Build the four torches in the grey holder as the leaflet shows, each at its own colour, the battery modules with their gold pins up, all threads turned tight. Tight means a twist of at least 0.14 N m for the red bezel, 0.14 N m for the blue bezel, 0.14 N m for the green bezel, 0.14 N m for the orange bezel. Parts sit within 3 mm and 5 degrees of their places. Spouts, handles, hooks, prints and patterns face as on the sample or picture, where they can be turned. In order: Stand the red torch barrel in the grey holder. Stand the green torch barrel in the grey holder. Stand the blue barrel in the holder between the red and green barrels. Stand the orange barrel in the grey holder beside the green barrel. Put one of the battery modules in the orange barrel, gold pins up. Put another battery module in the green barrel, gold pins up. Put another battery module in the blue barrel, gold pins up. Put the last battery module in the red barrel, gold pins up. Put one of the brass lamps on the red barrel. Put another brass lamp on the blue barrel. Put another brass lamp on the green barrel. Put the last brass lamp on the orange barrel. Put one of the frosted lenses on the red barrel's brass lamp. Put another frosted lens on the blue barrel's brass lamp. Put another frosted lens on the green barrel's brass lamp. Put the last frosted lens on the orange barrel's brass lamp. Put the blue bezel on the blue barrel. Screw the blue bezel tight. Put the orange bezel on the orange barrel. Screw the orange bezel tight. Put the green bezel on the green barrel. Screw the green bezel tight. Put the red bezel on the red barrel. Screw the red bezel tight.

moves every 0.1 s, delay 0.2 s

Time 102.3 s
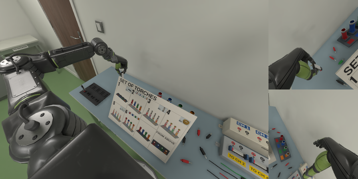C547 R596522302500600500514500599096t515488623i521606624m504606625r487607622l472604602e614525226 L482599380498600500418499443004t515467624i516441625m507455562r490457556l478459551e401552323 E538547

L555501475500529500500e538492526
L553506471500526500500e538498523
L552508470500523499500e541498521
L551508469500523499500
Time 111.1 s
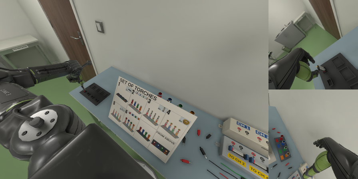C547 R596522302500600500514500599096t515488623i521606624m504606625r487607622l472604602e614525226 L396629388500600500579500438014t515474624i516433626m506457574r490460566l479461560e388555305 E538547

L501498499
L502498499
hold
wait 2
L500508499500499500500
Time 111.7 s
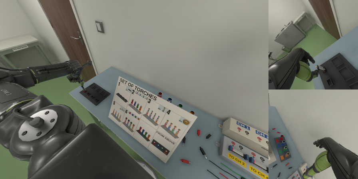C547 R596522302500600500514500599096t515488623i521606624m504606625r487607622l472604602e614525226 L397629388500600500578500438014t515474624i516433626m506457574r490460566l479461560e388555305 E538547

L501517500
L501518500
L500514499
L500507498
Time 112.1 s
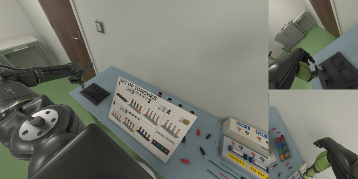C547 R596522302500600500514500599096t515488623i521606624m504606625r487607622l472604602e614525226 L397634388500600499579500439014t515474624i516433626m506457574r490460566l479461560e389555307 E538547

hold
hold
hold
Lt500496500i500505500
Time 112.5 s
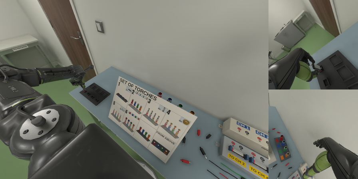C547 R596522302500600500514500599096t515488623i521606624m504606625r487607622l472604602e614525226 L397638388500600499579500439014t515474624i516433626m506457574r490460566l479461560e390555308 E538547

L500498499501499500500
Lt500496500i500506500
L500499499500500500500t500496500i500506500
Li501506500
Lt499500500i500503499
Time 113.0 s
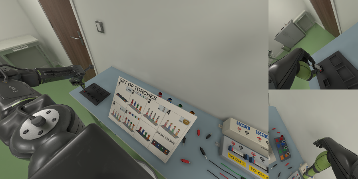C547 R596522302500600500514500599096t515488623i521606624m504606625r487607622l472604602e614525226 L397637388500600500580500439008t515470624i516438626m506457574r490460566l479461560e390555308 E538547

Lt500494498i501507497m500500499r500500499l500500499
Lt501487496i502512495m500500497r500500497l501500497
Lt502483495i503514495
L500497498i502514495m500500497r500500497l501499497
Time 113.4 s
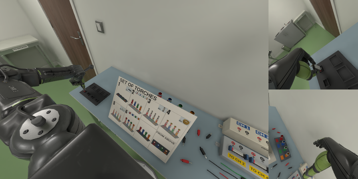C547 R596522302500600500514500599096t515488623i521606624m504606625r487607622l472604602e614525226 L397637388500600500579500439006t515470624i516441625m506457574r490460566l478461559e390555309 E538547

L500493498m500500497r500500497
L500489498t502485495m500500497r500500497l500500498
L501484499m500500497r500500497l500500498
L501482499e497503493
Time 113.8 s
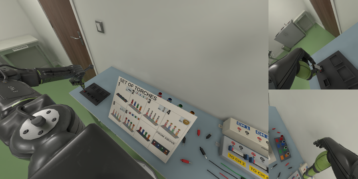C547 R596522302500600500514500599096t515488623i521606624m504606625r487607622l472604602e614525226 L397637388500600500579500439004t515468624i516441625m506456570r490460562l479460556e390555308 E538547

L500488499i503515495m500500497r500499497l500499498
hold
Lm500500497l500499498
Lm500500497r499499499
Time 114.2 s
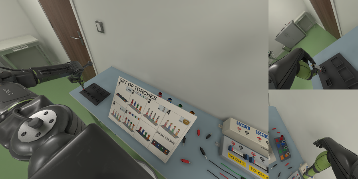C547 R596522302500600500514500599096t515488623i521606624m504606625r487607622l472604602e614525226 L397631388500600500579500439004t515468624i516441625m507456567r490460559l479460553e389555306 E538547

L502497498500501500500
L509492497500506500500m500499499r500499499l500499499
L517488497500512500500
L530486496500520500500
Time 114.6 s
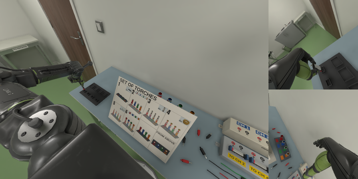C547 R596522302500600500514500599096t515488623i521606624m504606625r487607622l472604602e614525226 L397631388500600500579500439004t515467624i517441626m507456563r490458557l478459552e389555306 E538547

L543485495500528500500
L550486494500532501500
L553487493500534500500
L554487493500534500500e500503499
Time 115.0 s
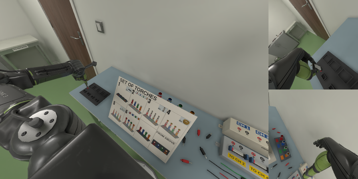C547 R596522302500600500514500599096t515488623i521606624m504606625r487607622l472604602e614525226 L410626387500600500558500418004t515467624i517441626m507455563r490458556l478458551e387555302 E538547

L555487494500535500500
L556486494500535499500
L556487494500534499500
L556487495500534500500t503486496r499499500
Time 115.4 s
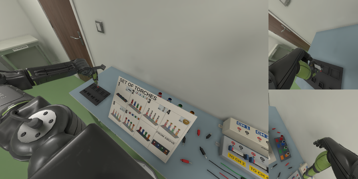C547 R596522303500600500514500599096t515488623i521606624m504606625r487607622l472604602e614525226 L434620384499600500509500400004t515467624i517441626m507455563r490458556l478458551e387555303 E538547

L554487497500534500500
L553487498500535500500
L551488498500535500500
L549488497500534499500
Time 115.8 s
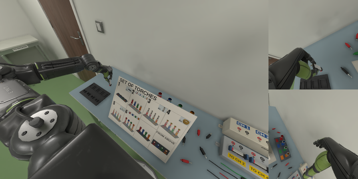C547 R596522303500600500514500599096t515488623i521606624m504606625r487607622l472604602e614525226 L458615383499600501458500409004t516468624i517441626m507455563r490457556l478458551e391554310 E538547

L550488495500535499500
L551488491501535500500
L552488486501534500500
Re500500500 L553490480500534500500e534495528
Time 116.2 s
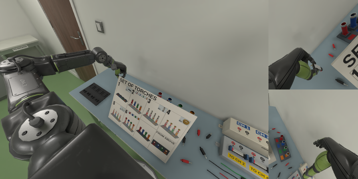C547 R596522302500600500514500599096t515488623i521606624m504606625r487607622l472604602e614525226 L480610381500600501418500443004t516468624i517441626m507455563r490457556l478458551e400554322 E538547

L554491476500533499500e537494527
L554492474501531499500e540496525
L554494472500531500500
L554496474500531500500
